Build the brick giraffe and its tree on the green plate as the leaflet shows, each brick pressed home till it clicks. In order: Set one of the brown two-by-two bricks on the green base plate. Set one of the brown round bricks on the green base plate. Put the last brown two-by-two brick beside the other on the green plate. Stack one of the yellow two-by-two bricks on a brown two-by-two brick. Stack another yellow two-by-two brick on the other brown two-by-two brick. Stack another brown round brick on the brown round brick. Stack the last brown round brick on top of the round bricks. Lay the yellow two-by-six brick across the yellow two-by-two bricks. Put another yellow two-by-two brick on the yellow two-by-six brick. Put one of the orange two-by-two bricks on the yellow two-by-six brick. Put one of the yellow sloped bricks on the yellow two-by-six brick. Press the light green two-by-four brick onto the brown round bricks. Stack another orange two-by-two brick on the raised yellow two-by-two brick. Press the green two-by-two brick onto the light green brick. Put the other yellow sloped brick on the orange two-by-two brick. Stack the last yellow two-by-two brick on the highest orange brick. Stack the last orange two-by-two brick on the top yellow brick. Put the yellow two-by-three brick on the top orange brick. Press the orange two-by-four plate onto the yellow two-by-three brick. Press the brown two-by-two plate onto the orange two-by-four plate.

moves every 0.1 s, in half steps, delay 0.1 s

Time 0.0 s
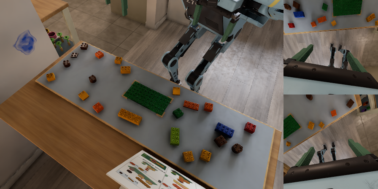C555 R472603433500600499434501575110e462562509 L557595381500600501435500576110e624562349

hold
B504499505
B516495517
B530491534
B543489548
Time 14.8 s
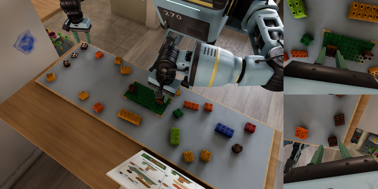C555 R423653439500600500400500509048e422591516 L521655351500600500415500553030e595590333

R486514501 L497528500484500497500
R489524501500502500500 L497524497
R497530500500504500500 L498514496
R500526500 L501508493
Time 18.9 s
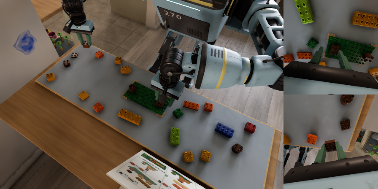C555 R430651430500600500402500519031e419589508 L524652344500600500415500552048e599589333

R572494433500510500500e482480409 L554480417500496500500
R573494429500508500500 L555484413
R575494427498508499500 L556490412498498499500
R576494428498510499500 L556494412500498497500e539496504
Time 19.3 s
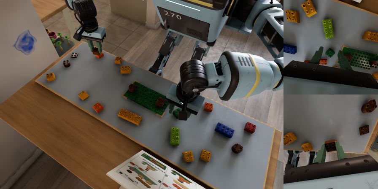C555 R446649415500600500403500526031e416584488 L536647326499600500414500550048e612587333

R575496430500510500500 L556500412500496500500e536498504
R575496427500510500500 L555504413e533504504
R575496427498508499500 L553510419500498500500e523506504
R575496427498508499500 L548514428498496499500e516506503
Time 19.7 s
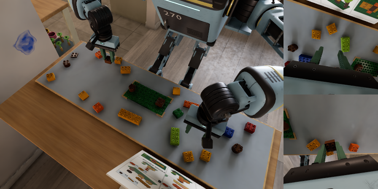C555 R463648399500600501406500533031e418582464 L548648306500600500412499548048e620587334

R575498427500510500500 L538524443e507508501
R575498430500510500500 L528528458500498500500
R576500428497508500500 L515526476500498500500
R575500427497508500500e557500414 L505524491
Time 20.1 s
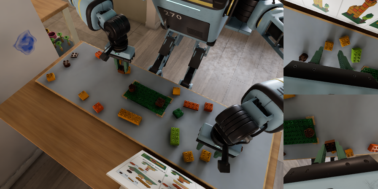C555 R480647383500600501408500540031e427581441 L556653295500600500411500546048e622589334

R573502429500510500500e563496420
R573504429500510500500e570500423 L500504500
R571506432497508500500 L500498500
R563514441497508500500
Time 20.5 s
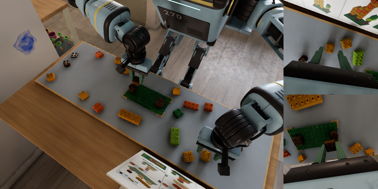C555 R497648367500600501411500546031e441581423 L556655294500600500411500546048e622590334

R551520452498510499500
R537524466500508500500
R518524481500506500500
R505522494
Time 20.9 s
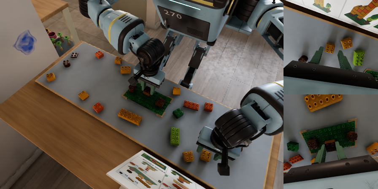C555 R508652358500600501415500552031e454585413 L556655294500600500411500546048e622590334

R500514500
hold
R500500500
hold
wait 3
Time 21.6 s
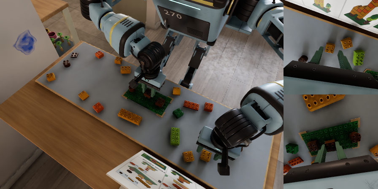C555 R508655358500600500415500553031e454587412 L556655294500600500411500546048e622590334

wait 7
R498506499498500509500 L503512500
R498514496496500515500 L507522498500498500500
R498516496497500510500 L505528497
R497512497499500504500e507494495 L501526498
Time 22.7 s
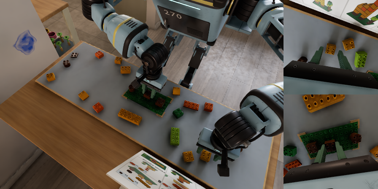C555 R508657357494600499415496553031e456586411 L557658294500600500411500545048e622591334

R493508499e503496497 L499520502
R493506499 L500514500500500500460
R493506499501500498500 L498506499500500500460
R497508500501500496500 L500502500500500500460
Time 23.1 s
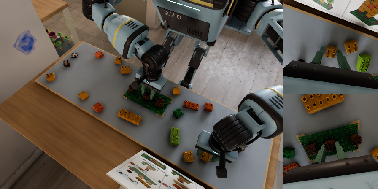C555 R507658357493600498415495553031e457586410 L557662294500600500411500545036e622593334

R497514500502500491500 L500500500500500500469
R500522500502500488500
R500520500
hold
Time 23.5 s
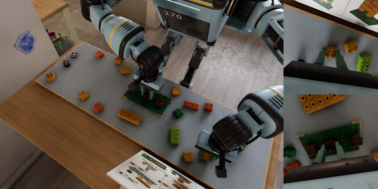C555 R506658357500600499415500553031e455588412 L557662294500600500411500546030e622594334

hold
L500498497
L498488499
L500476500
L500462500
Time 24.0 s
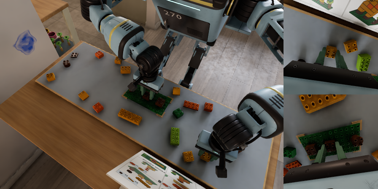C555 R506658357500600499415501553031e454588412 L557661294500600500411500546030e622593334

L500456497
L500472497
hold
hold
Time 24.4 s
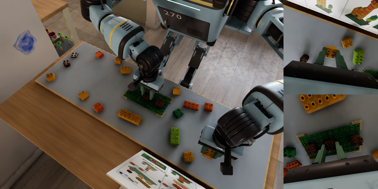C555 R506658357500600499415501553031e454588412 L557653294500600500411500546030e623590334

hold
hold
hold
L500504497
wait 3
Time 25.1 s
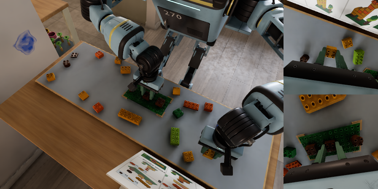C555 R506658357500600499415501553031e454588412 L557653294500600500411500545030e623590334

R500524500
R500528500
L498502499
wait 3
R500514500
R500502503502500501510
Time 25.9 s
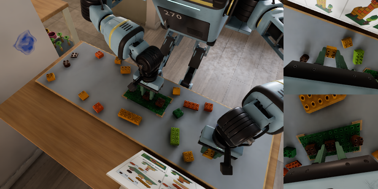C555 R506659357501600500415501553031e454588412 L557653294500600500411500546030e622590334

R500500503
hold
R500498500
R500496500 L499500502
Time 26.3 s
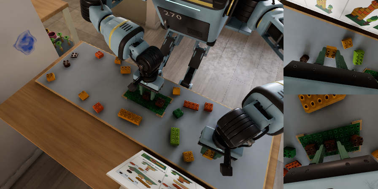C555 R506659357500600500415500553041e454588412 L557654294500600500411500546030e623590334

R500486500 L494498510500502500500
R497474503500498500508 L485494524
R487464518500494500500 L476490537500502500500e496490499
R476464537500492500500 L469490549500504500500e491488498
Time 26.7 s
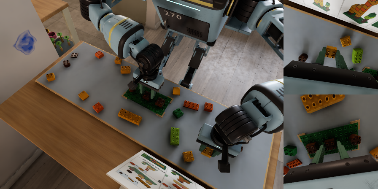C555 R506655357500600500415500552043e454587412 L556653297500600500411500546030e623590334

R464472558500490500500e448472543 L460486563e487490497
R454478573500488500500e438474555 L454486573500502500500e481492497
R449484582500488500500e434484565 L448484580e477494496
R446490585501488498500e435490571 L446486583502502501500e467492496
